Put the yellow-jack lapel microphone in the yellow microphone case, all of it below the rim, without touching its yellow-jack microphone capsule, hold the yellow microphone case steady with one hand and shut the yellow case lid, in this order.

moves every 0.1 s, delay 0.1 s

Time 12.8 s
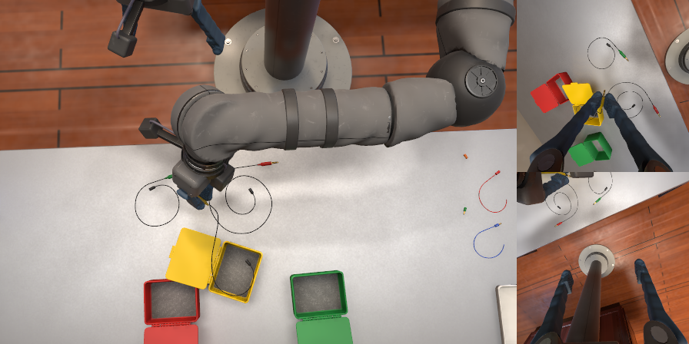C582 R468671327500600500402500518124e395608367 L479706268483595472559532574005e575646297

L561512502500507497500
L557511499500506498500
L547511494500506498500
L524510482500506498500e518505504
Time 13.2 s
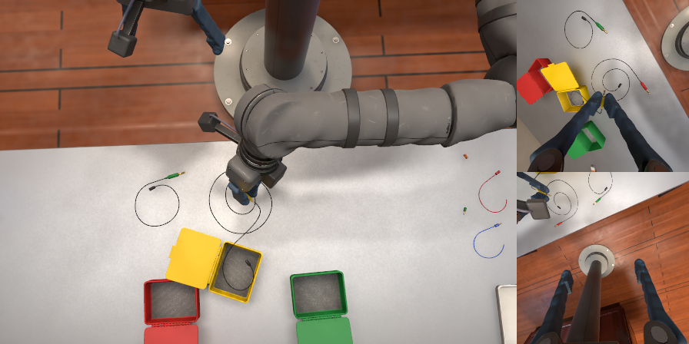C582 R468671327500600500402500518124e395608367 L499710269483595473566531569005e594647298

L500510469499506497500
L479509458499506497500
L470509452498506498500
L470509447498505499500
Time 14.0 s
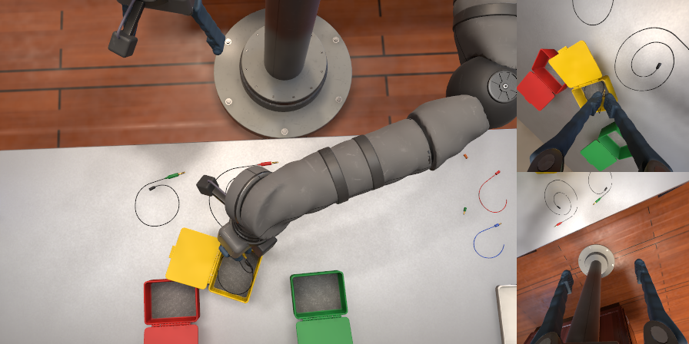C582 R468671327500600500402500518124e395608367 L490717239484595475575528560005e571649297

L493523475
L497526489
L498526496
L500518499
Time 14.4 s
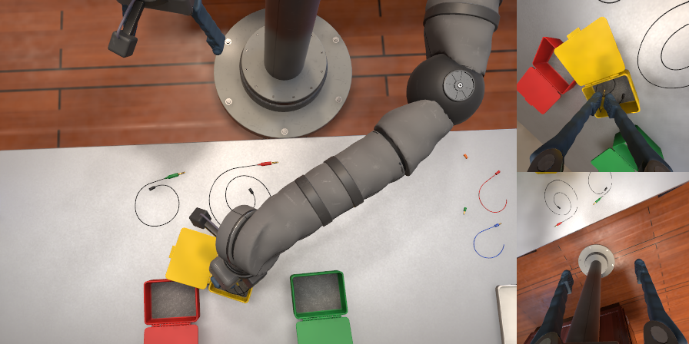C582 R468671327500600500402500518124e395608367 L488725231484595474575529559005e563653299

L500510500
hold
hold
hold
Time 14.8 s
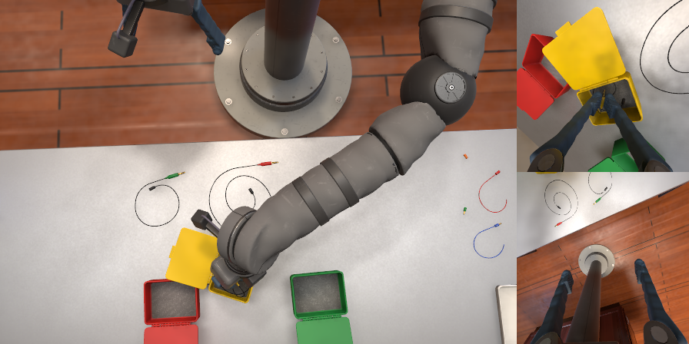C582 R468671327500600500402500518124e395608367 L488729231484595473575529559005e563655299

hold
hold
hold
hold
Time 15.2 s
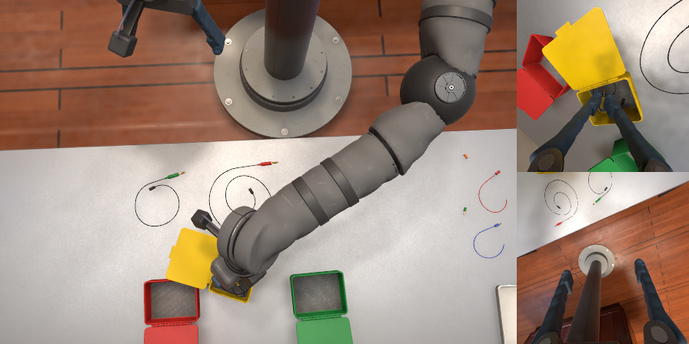C582 R468671327500600500402500518124e395608367 L488729231484595473575529559005e563655299

R495509484499505494486 L500500500500500500510
R490519469499510489472 L500498500500500500509
R485527456499515484500 L500488500
R485528454498516483460 L500476500
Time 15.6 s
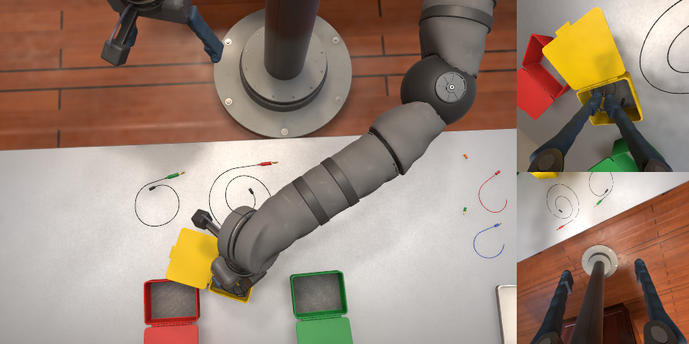C582 R466675320508600499403508525124e391615368 L488728231484595473575529559014e563654299

R485528453497516483460 L500471500501498501500e505488497
R485528453497516483461 L500474500501495502500
R485528452497516483500 L501481501502490506500
R485527452497516483485 L502484503502485509500
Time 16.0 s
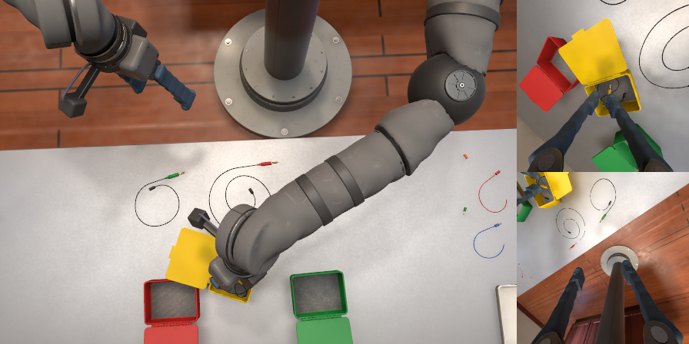C582 R461684304527596494413527542069e388629371 L488719231483595473573530562015e566651298

R485527452497516482500 L502488505502482511500
R484527452497516482485 L502491505502480512500
R484527452497516483500 L502493505502480512500
R484526452497516483485 L502493505503480513500
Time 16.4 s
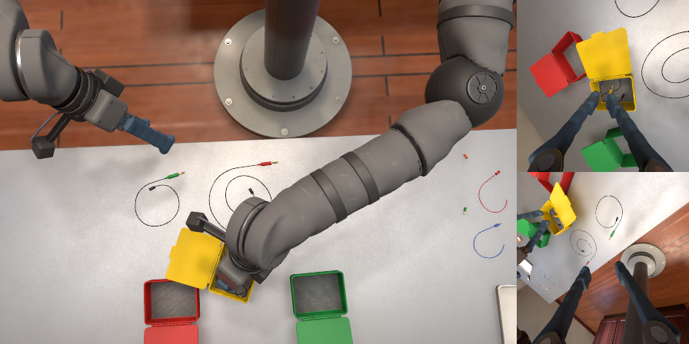C582 R456694288545588485430545556042e387641371 L488715232477593471553537576015e574652298

R485527452497516483500 L502494505503480513500
R484527452497517483485 L501493505503480513500
R485527452497517483500 L502494505502480512500
R484526451497517483485 L502494505502480512500
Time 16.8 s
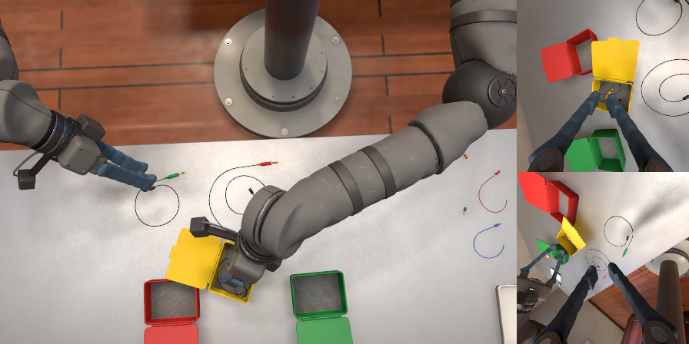C582 R451702274556579475449557565015e390649369 L489713234471590468531540586015e579655298

R484526451497517483500 L503495505502480512500
R485525454497516484500 L503496505502481512500e515517506
R490518468497511488500 L503496505502481512500
R495509483498506494500 L502497505502480512506
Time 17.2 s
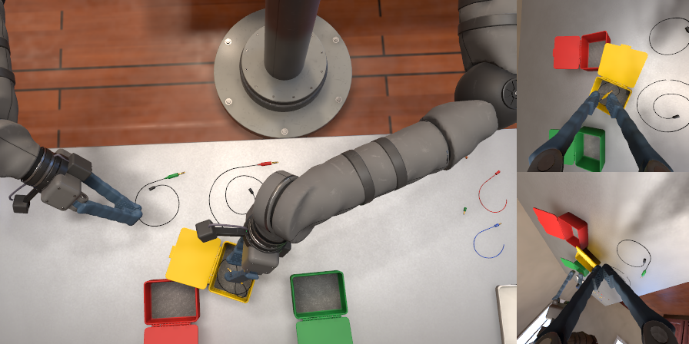C582 R444712255566564461477566571000e398662364 L490711236466586462500540592015e586661300

L503498505502480513500e514508504
L502498505502480513519e514504503
L503500505503480512500e514500502
L503500505503480512524e511501502
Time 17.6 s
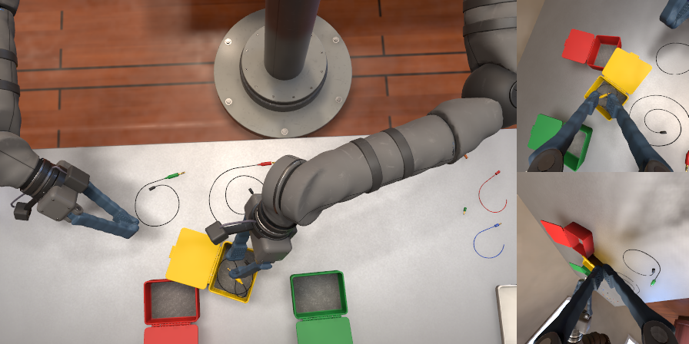C582 R444713253566562458482568571000e399663363 L491710237464582456472536589032e591663301

L503500505502480512500e511499501
L503501505502480512515e510500502
L503502504502480512500e509498501
L502503505502480513514e507500501
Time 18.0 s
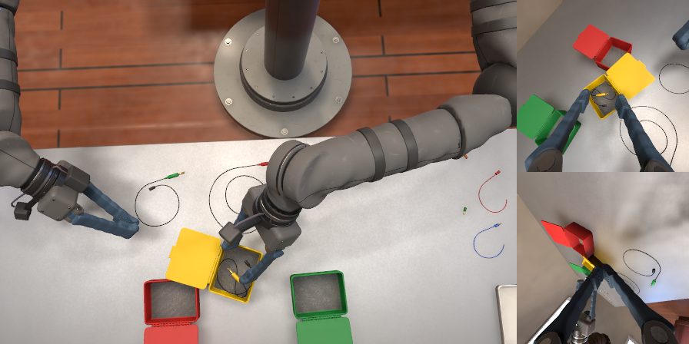C582 R444713253566562458482568571000e399663364 L492710239464578449447527580062e594663302

L503504505502480513500e507498501
L503505506503480512515e505496500
L503505505503480512500e503488497
L503504506503480512515e501474493
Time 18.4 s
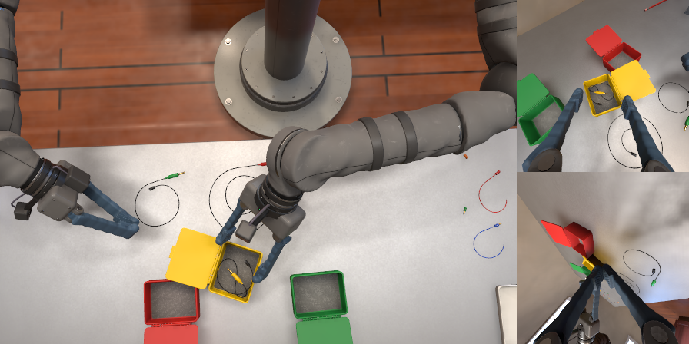C582 R444713253566562458482568571000e399663364 L493711241465574443428517567087e596663302

L504504506502480512500e498460489
L504504505502482512500e494454489
L504503503502487508500e494465492
Le496481496
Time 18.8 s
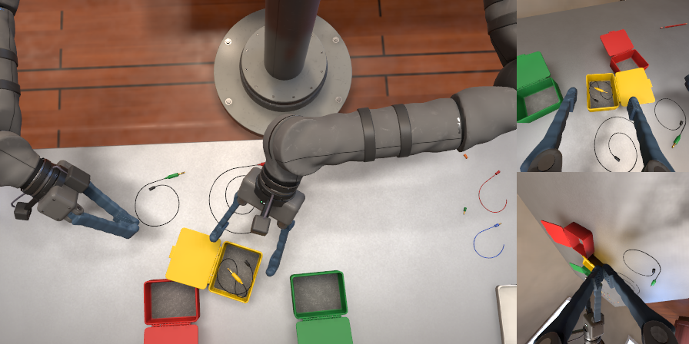C582 R444713253566562458482568571000e399663364 L494713243468571437412502547102e595649298

hold
hold
hold
L497513496500500500500e494502499
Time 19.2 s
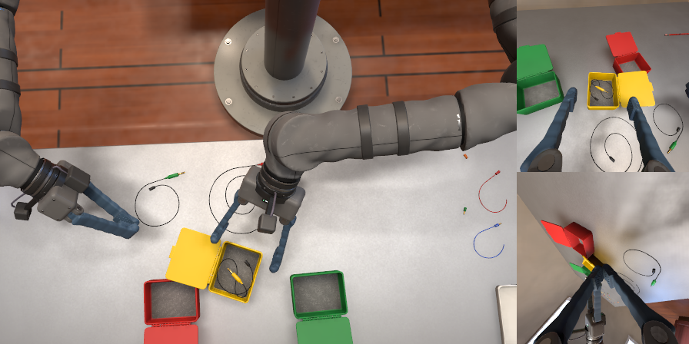C582 R444713253566562458482568571000e399663364 L494713243469571436410500544102e594647298

L495525492e488505499
L493536488e483510499
L493537485e482513500
R500500500 L493532484e482514501
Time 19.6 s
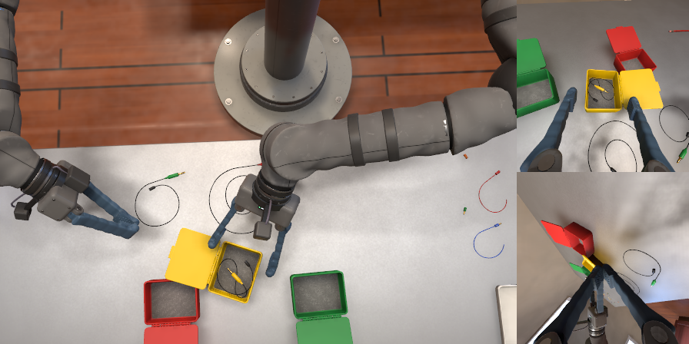C582 R444713253566562458482568571000e399663364 L491722240468570436410499544103e590649297

L496530482
L493514486
L495507490
L497503494
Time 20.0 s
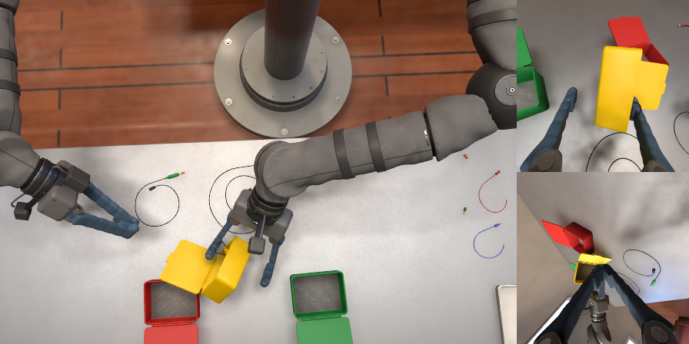C582 R444713253566562458482568571000e399663364 L490730235469571437410500544102e585653298

hold
hold
L500501500500500500470
hold
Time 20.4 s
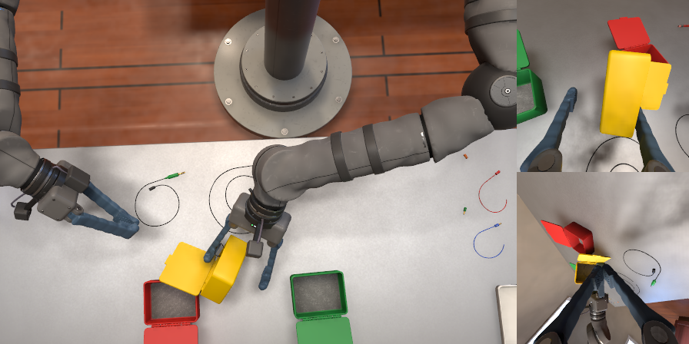C582 R444713253566562458482568571000e399663364 L490730234469571437410500544102e585654298

hold
hold
hold
hold
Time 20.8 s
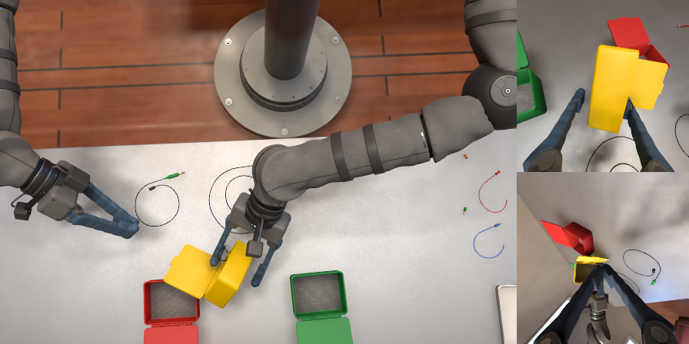C582 R444713253566562458482568571000e399663364 L489730234469571437410499544072e585654298

L501500499
hold
hold
hold
L500500500
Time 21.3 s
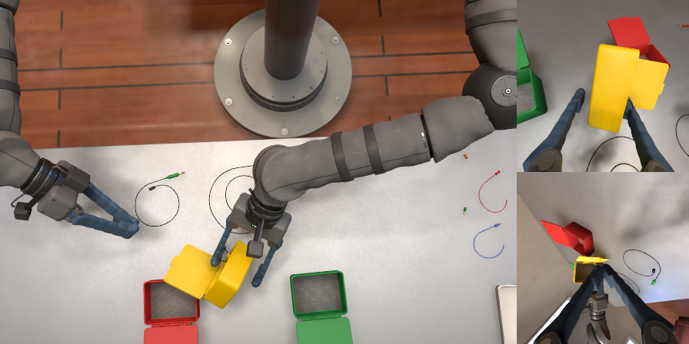C582 R444713253566562458482568571000e399663364 L490730234469571437410500544072e585654298

L499498503
L498496506
L498492509
L499489511500500500497
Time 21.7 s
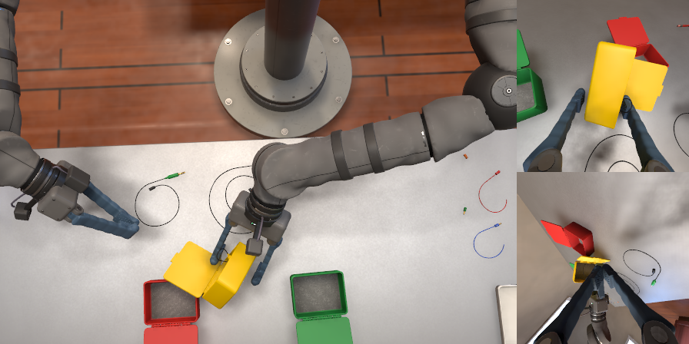C582 R444713253566562458482568571000e399663364 L489729236469571437410500544072e585653298

L501486514
L503484515500500500493
L505483515e508483498
L505482513499500500490e504475497
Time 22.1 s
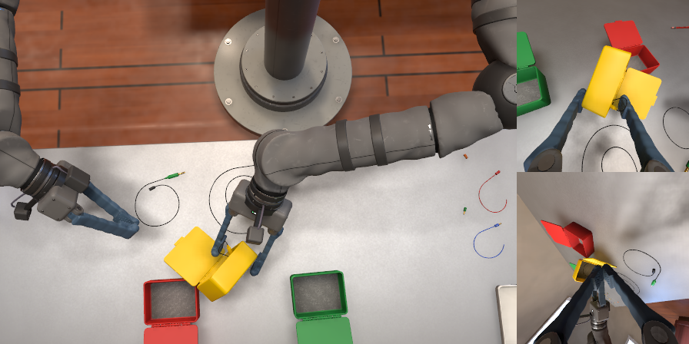C582 R444713253566562458482568571000e399663364 L490724241469571436410500544065e588649297

L501481505495499500500e488452494
L500482497492498500500e469430495
L500486492e468438497
L502492493497499500500e480463500
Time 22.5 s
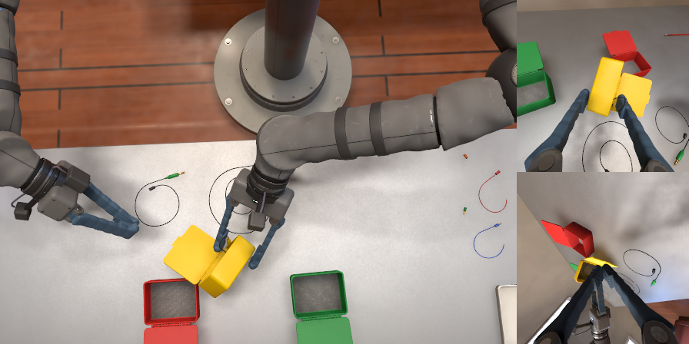C582 R444714253566562458482568571000e399663364 L490718242469566432410502543056e584637296

L503498497
hold
hold
hold
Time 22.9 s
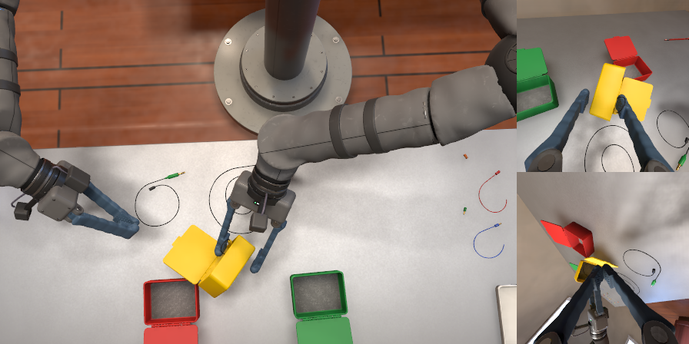C582 R444714253566562458482568571000e399663363 L491717240469565431409502542056e579627296

hold
L499499501500507497494
L499498502501513495475
L500498502501513496500
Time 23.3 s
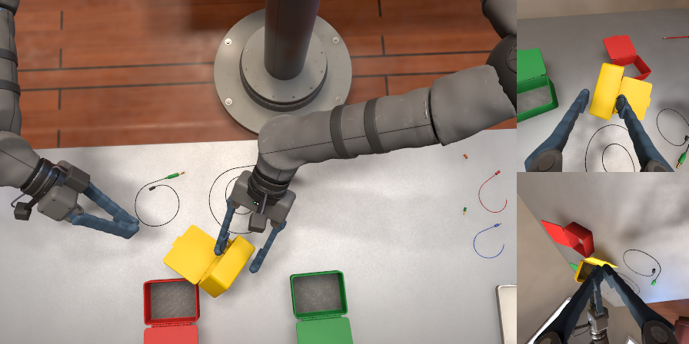C582 R444713253566562458482568571000e399663364 L491717240468566432411504546056e580627296

hold
hold
L499500500
hold
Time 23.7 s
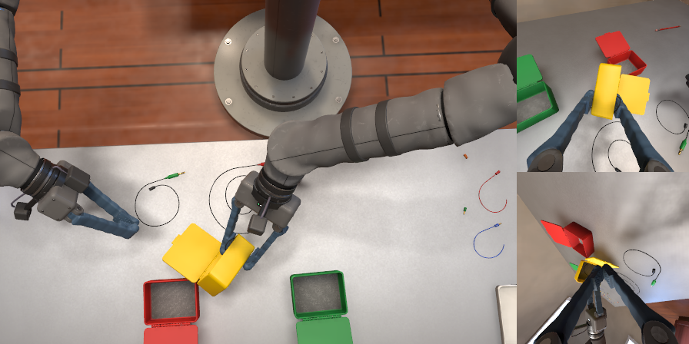C582 R444713253566562458482568571000e399663364 L491716241464567436416506554034e583626296

hold
L500500500500500500504
hold
hold
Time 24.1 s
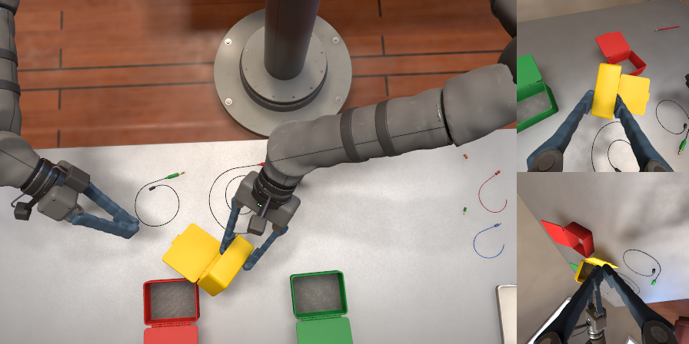C582 R444713253566562458482568571000e399663364 L491716241464567436416506554034e583626296

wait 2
L501497500501500501500
L503494500504500503500
L505492499508500506500
L506493499512500510500e523497502
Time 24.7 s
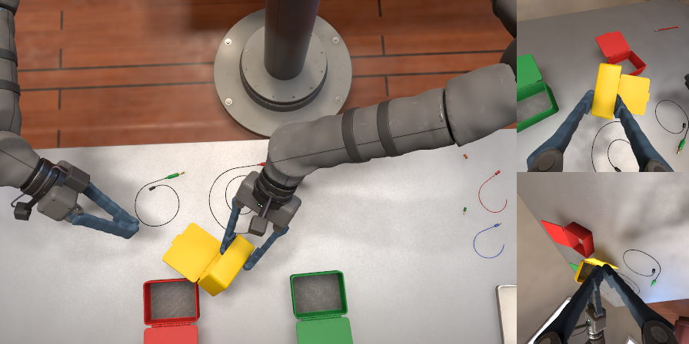C582 R444714253566562458482568571000e399663364 L491716241463568437416504554033e584625296

L506496499515501513500e526500503
L505499500516501514500e525502503
L506501499516501514500e521503503
L505503499516500514500e518504503
